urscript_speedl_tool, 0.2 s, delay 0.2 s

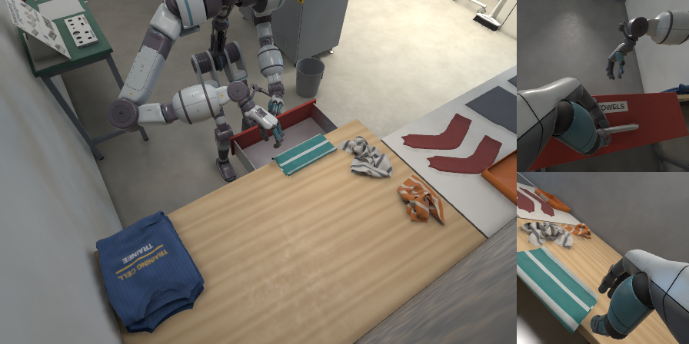R 54 1052 878, 20 96 -19, 72 -28 -64, 44, tips 21 26 153, 30 90 155, 6 91 155. L 66 1281 1208, -24 46 -85, -32 79 52, 3, tips 21 -47 153, 28 -73 155, 6 -69 155. Base. Camera 1971, 0 83 56, 100 0 0

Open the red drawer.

speedl(in_tool([0.000, 0.000, 0.000, 0.00, 0.00, 0.00]), a=5) # right
rq_move(160) # right
set_thumb([0.000, 0.000, 0.000]) # right
set_index([0.000, 0.000, 0.000]) # right
set_middle([0.000, 0.000, 0.000]) # right
speedl(in_tool([0.006, 0.006, -0.006, 0.00, 0.00, 0.00]), a=5) # left
rq_move(255) # left
set_thumb([0.000, 0.000, 0.000]) # left
set_index([0.000, 0.000, 0.000]) # left
set_middle([0.000, 0.000, 0.000]) # left
set_base([0.000, 0.000, 0.00])
